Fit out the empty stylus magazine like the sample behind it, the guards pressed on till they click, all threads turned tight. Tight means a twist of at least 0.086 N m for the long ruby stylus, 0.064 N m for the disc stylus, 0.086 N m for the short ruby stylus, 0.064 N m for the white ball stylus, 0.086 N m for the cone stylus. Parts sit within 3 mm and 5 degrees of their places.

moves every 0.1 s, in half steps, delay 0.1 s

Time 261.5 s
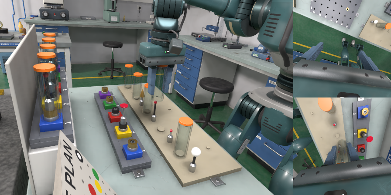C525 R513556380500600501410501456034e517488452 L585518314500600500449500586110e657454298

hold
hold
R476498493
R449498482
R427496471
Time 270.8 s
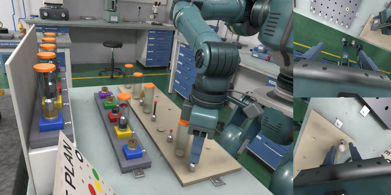C525 R533579342501600502467502406036e530505413 L585518314500600500449500586110e657453298

hold
hold
hold
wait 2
R499474501500496500500
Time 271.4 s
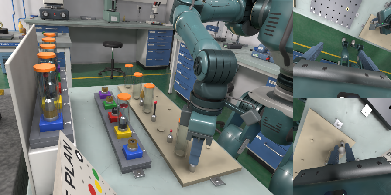C525 R533580342500600501467502406020e530505413 L585518314500600500449500586110e657453298

R497444503500494500500
R493414507500488500500
R490398513500478500500
R481392521500464500500
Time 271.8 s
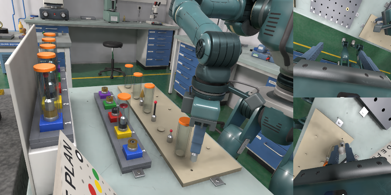C525 R532566343500600501474501403020e528496417 L585518314500600500449500586110e657453298

R474402531500448500500
R464430543500426500500
R455464552500410500500
R450494557500398500500
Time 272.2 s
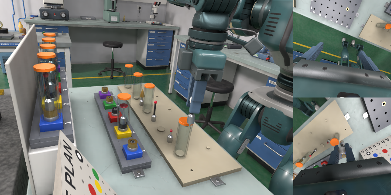C525 R526549351500600501518501402020e523489426 L585518314500600500449500586110e657453298

R447510560500392500500
R447518563501390499500
R447520563500388500500
R447520563500388500500
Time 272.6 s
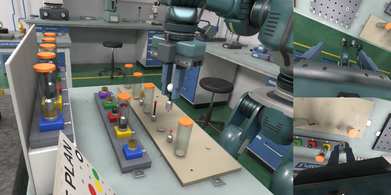C525 R515550364500600501582500443020e518492439 L585518314500600500449500586110e657453298

R447518563500388500500
R447518563500388500500e491508559
R447518563500388500500e494504556
R447516563500388500500
